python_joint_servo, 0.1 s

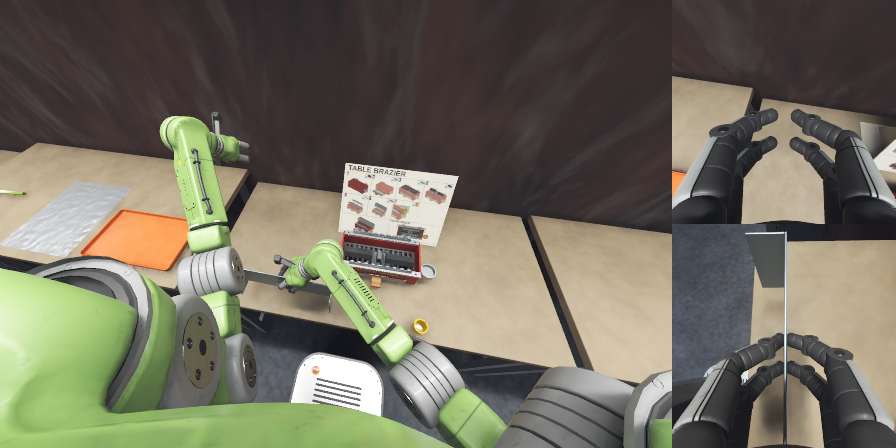R joints -47 -26 75 45 49 -82 66, 347 228 112, 0 57 -82, 100 1 1, 0, tips 19 -4 146, 18 9 146, -18 8 146, -18 -5 146. L joints 29 -1 81 41 43 -95 101, 649 439 347, 69 10 -72, 15 -99 0, 13, tips 19 15 146, 18 -15 147, -18 -15 147, -18 15 146. Torso joints 797. Base. Camera 105 16 814, 57 11 -81, 18 -98 0
right.servo_j([-0.813, -0.446, 1.314, 0.785, 0.848, -1.440, 1.148])
right.gripper.move(0.000)
right.move_thumb(0.019, -0.004, 0.146)
right.move_index(0.018, 0.009, 0.146)
right.move_middle(-0.018, 0.008, 0.146)
right.move_ring(-0.018, -0.005, 0.146)
left.servo_j([0.500, -0.019, 1.415, 0.720, 0.747, -1.651, 1.761])
left.gripper.move(0.013)
left.move_thumb(0.019, 0.015, 0.146)
left.move_index(0.018, -0.015, 0.147)
left.move_middle(-0.018, -0.015, 0.147)
left.move_ring(-0.018, 0.015, 0.146)
torso.move(0.797)
base.move(0.000, 0.000, 0.000)

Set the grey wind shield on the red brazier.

right.servo_j([-0.812, -0.475, 1.413, 0.804, 0.879, -1.545, 1.226])
right.move_thumb(0.019, 0.011, 0.138)
right.move_index(0.018, -0.014, 0.134)
right.move_middle(-0.018, -0.013, 0.135)
right.move_ring(-0.018, 0.016, 0.134)
left.move_thumb(0.018, 0.014, 0.147)
left.move_index(0.018, -0.014, 0.147)
left.move_ring(-0.018, 0.014, 0.147)
